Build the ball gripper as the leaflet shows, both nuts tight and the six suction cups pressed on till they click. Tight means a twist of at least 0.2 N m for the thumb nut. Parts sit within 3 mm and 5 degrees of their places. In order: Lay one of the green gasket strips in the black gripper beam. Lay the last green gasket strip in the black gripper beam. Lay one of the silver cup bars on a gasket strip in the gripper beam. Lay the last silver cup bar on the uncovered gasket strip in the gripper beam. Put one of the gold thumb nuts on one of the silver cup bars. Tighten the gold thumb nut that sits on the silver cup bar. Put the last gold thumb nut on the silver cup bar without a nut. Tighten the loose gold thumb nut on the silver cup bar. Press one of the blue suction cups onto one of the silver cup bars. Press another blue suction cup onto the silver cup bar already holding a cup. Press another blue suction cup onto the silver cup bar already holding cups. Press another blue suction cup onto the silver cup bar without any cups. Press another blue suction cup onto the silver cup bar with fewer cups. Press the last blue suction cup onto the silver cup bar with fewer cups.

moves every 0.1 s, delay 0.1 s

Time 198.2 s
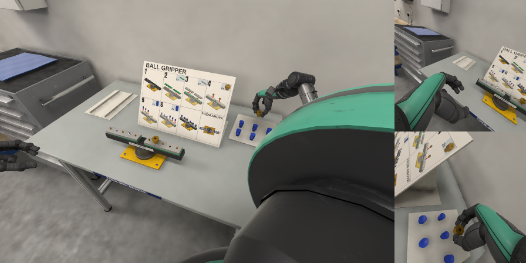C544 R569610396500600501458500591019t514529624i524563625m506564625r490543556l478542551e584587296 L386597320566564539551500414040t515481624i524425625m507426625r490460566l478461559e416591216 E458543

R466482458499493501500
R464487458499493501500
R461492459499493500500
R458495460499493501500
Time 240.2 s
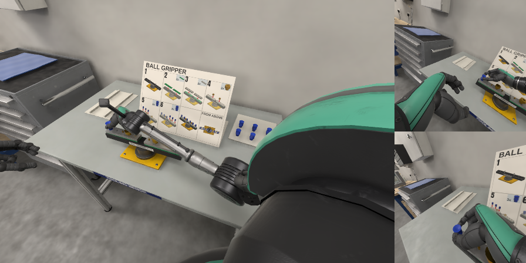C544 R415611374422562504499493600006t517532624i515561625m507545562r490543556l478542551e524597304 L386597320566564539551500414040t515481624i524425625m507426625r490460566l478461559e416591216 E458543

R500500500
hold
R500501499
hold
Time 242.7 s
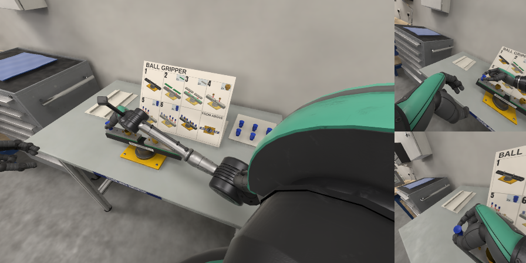C544 R415610374422563503500495600011t515529625i515564625m507545562r490543556l478542551e524597304 L386597320566564539551500414040t515481624i524425625m507426625r490460566l478461559e416591216 E458543

Rm499498508r500499505l501498506
Rm499499507r500499503l500499503
R501501500m499500506r500500502l500500503
Rm500500502r500500502l500500502
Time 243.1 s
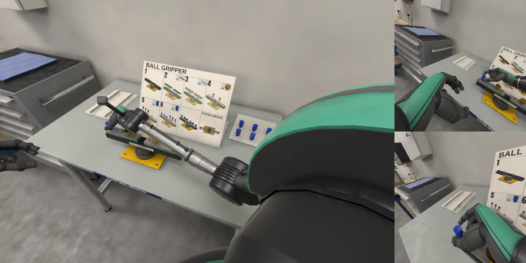C544 R415611374422563503500495600018t515524625i515570625m506543569r490541561l479540556e524597304 L386597320566564539551500414040t515481624i524425625m507426625r490460566l478461559e416591216 E458543

R500501500m500501502r500500502
Rr500500502
Rr500500502l500500501
Rm500500501
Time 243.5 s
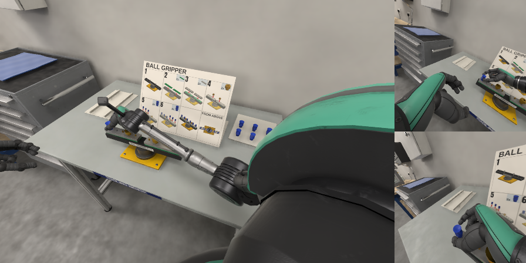C544 R415611374423563503500495600019t515523625i515571625m506543573r490541564l478540558e524597303 L386597320566564539551500414040t515481624i524425625m507426625r490460566l478461559e416591216 E458543

Rr500499501
R501493500r500499501l501499501
R501482500
R506470499500499500500
R515463497500498500500e515497511
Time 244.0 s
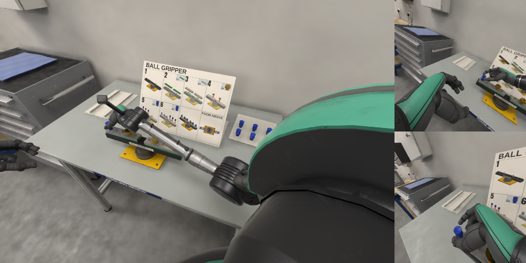C544 R415608374422563503500495600019t515523625i515571625m506543574r490540566l479539560e524597304 L386597320566564539551500414040t515481624i524425625m507426625r490460566l478461559e416591216 E458543

R529466496500497500500
R543476494500496500500
R553487493500495500500
R557495492500495500500
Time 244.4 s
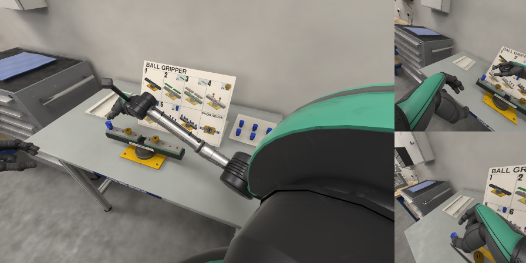C544 R425595372422563501497494600019t515523625i515571625m506543574r490540566l479539560e534596307 L386597320566564539551500414040t515481624i524425625m507426625r490460566l478461559e416591216 E458543

R557499493500496499500
R557500494500496499500
R558500495e561487492
R558500496500497500500e561482489
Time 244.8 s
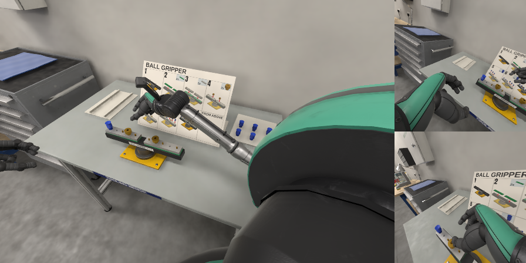C544 R448594369423564497491494599019t515523625i515571625m506543574r490540566l479539560e556596305 L386597320566564539551500414040t515481624i524425625m507426625r490460566l478461559e416591216 E458543

R558500497500497500500e557479485
R558500498
R559500498500498499500
R558500499
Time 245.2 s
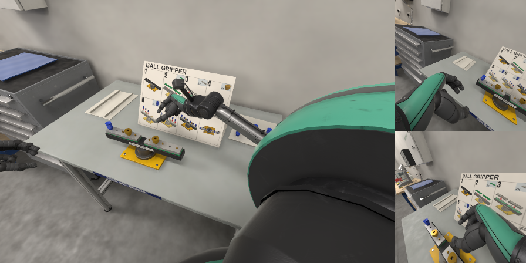C544 R467594367423564495488493599019t515523625i515571625m506543574r490540566l479539560e578589299 L386597320566564539551500414040t515481624i524425625m507426625r490460566l478461559e416591216 E458543

R558500500
R558501502500501499500
R559500503
R559500503
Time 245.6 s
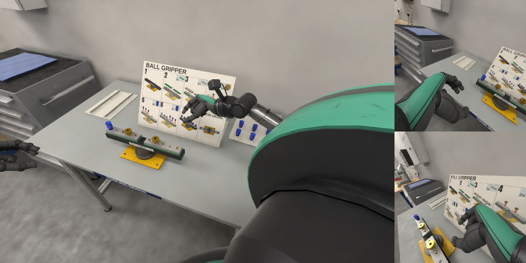C544 R493594367424565494486493599019t515523625i515571625m506543574r490540566l479539560e594580288 L386597320566564539551500414040t515481624i524425625m507426625r490460566l478461559e416591216 E458543

R559501504500502500500
R559501505500503500500
R559501507500504499500
R558501507500504499500
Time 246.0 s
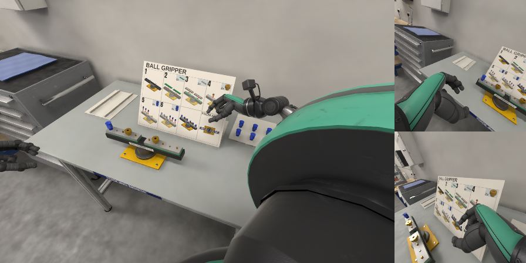C544 R512595368425565495488493599019t515523625i515571625m506543574r490540566l479539560e601576275 L386597320566564539551500414040t515481624i524425625m507426625r490460566l478461559e416591216 E458543

R556502508500505499500
R556505508500505500500
R555509509500505500500
R553515509500506499500
